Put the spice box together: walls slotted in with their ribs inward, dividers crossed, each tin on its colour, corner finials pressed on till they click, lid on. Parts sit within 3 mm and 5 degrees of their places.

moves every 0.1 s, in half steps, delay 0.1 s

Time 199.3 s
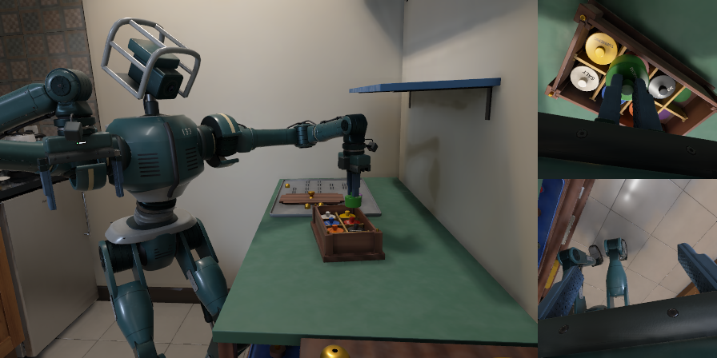C512 R411547422500600500420500440110e341518424 L563579521499600501536501407013e536539588

L495504386499494498500e526512395
L493504391
L495504403500498500500
L497504432499496498500
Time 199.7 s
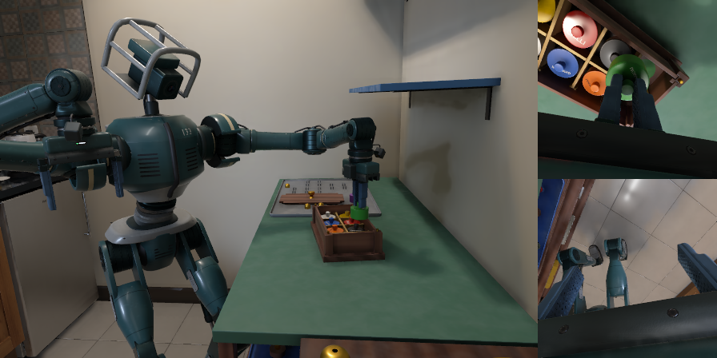C512 R411547421500600501420500440110e341518424 L562580497499600501539502408013e540541566

L497502459
L498500482
hold
hold
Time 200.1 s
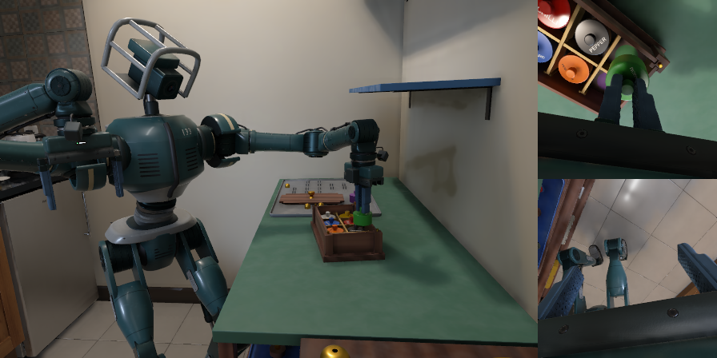C512 R411547421500600501420500440110e341518424 L562580491500600501540501408013e540542560

hold
L500500500
L500502500
L500510500499500503500
L498520501
L498532501498500501500
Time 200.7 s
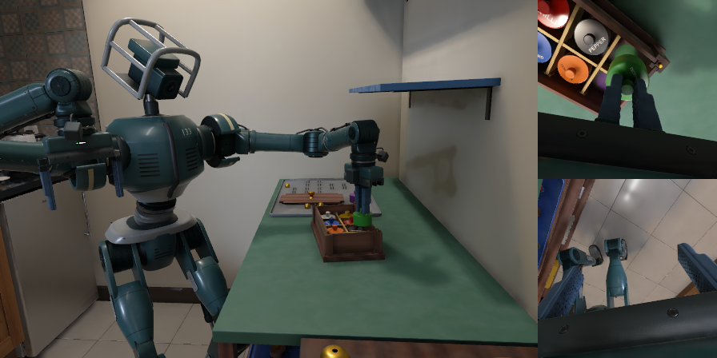C512 R411547421500600501420500440110e341518424 L562582491499600500540501408013e540543561

L500538500
L500542500
L500546500
L500544500
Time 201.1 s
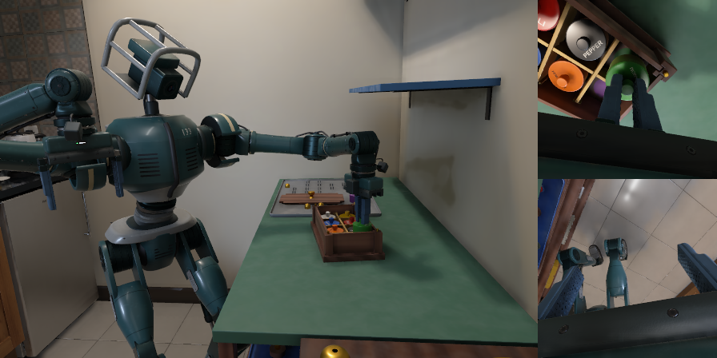C512 R411547421500600501420500440110e341518424 L562591491499600500540500408013e539546562

L500538500
L498526501
L500516500
hold
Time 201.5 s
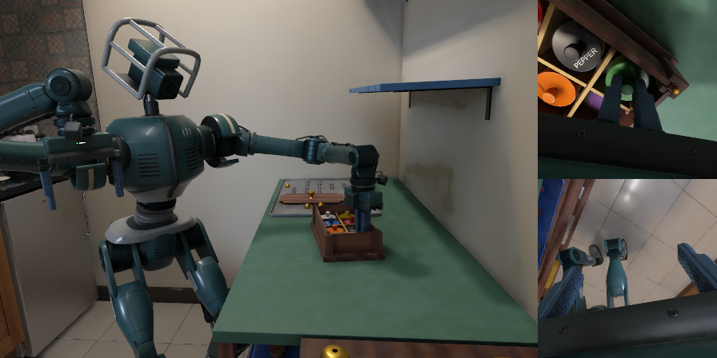C512 R411547421500600501420500440110e341518424 L562598491499600500540500408013e539548562

hold
hold
L501504502500500500510
hold
hold
